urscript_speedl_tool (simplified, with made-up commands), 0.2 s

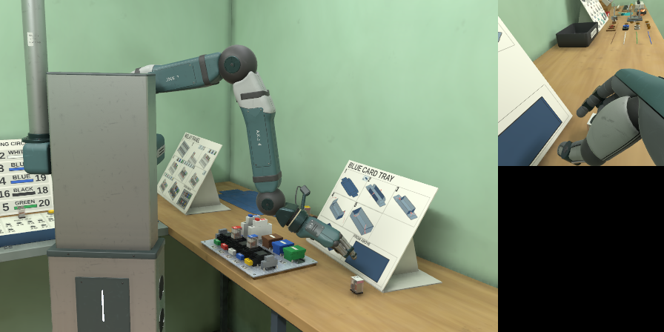R 260 464 1256, 64 68 37, 50 0 -87, 25, tips 15 19 124, 15 75 125, 6 44 74. Base. Camera 556, 0 19 98, 100 -2 0

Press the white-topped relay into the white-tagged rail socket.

speedl(in_tool([0.000, 0.000, 0.000, 0.00, 0.00, 0.00]), a=5)
rq_move(188)
set_thumb([0.000, 0.000, 0.000])
set_index([0.000, 0.000, 0.000])
set_middle([0.000, 0.000, 0.000])
set_base([0.115, -0.005, -0.50])
